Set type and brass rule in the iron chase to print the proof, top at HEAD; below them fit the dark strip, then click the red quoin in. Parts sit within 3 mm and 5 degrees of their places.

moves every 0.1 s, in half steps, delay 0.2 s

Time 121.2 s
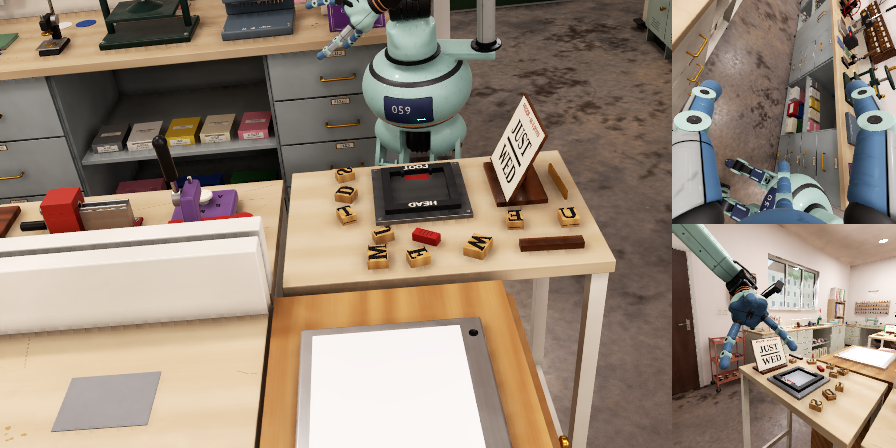C534 R479658694420553528516474595142t500418647i571541647m429541647e531575747

hold
B503501500
B512503501
B525505503
B537508505
B547511506
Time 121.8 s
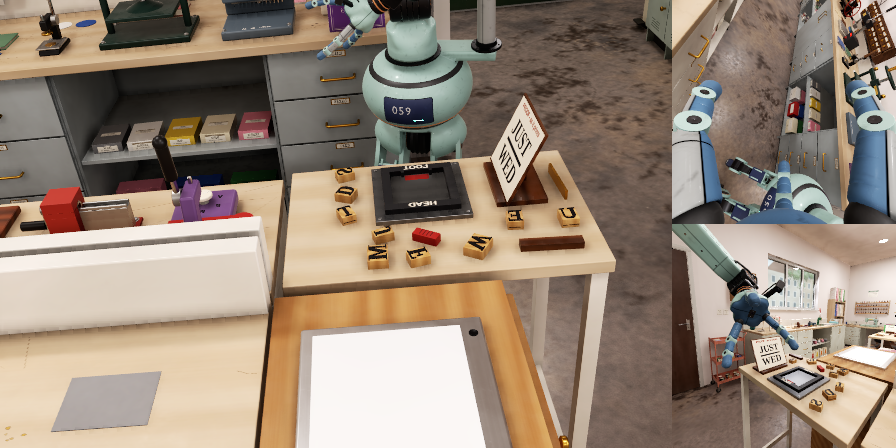C534 R479658692420553528516474595142t500418647i571541647m429541647e531575745

B555513506
B560514507
B562515508
B562514508
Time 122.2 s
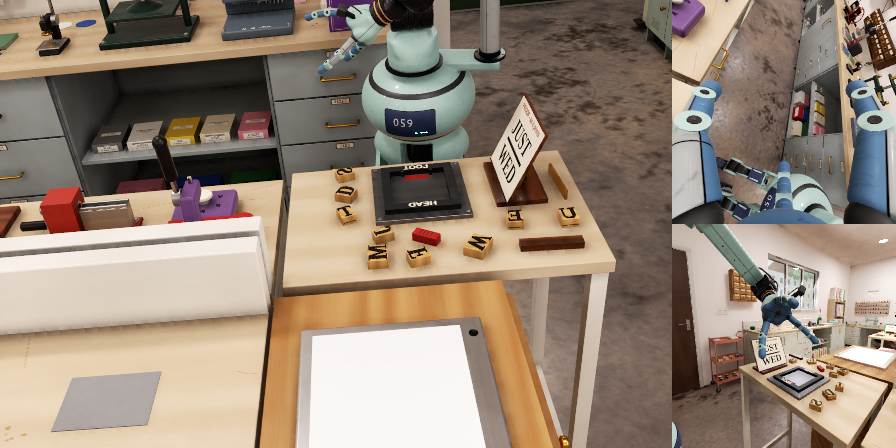C534 R480658668419553526514474596142t500418647i571541647m429541647e531575726

B559513507
B554512506
B547511505
B537509504
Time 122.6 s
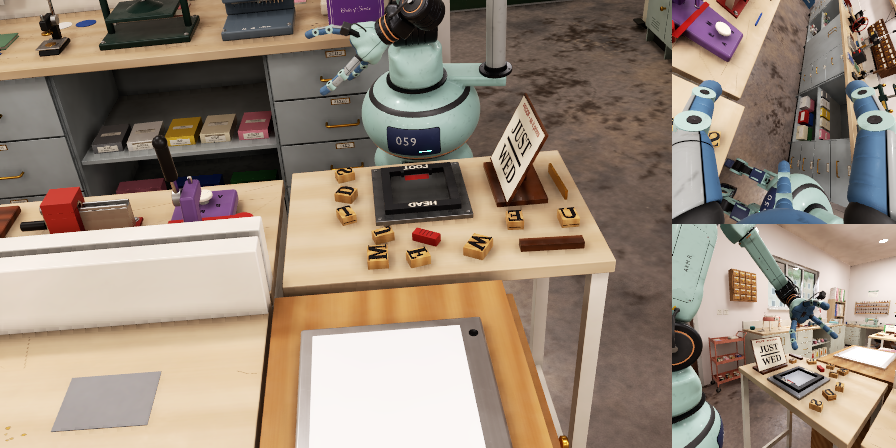C534 R481659639419553525512474596142t500418647i571541647m429541647e531575698

B526506503
B513503502
hold
hold
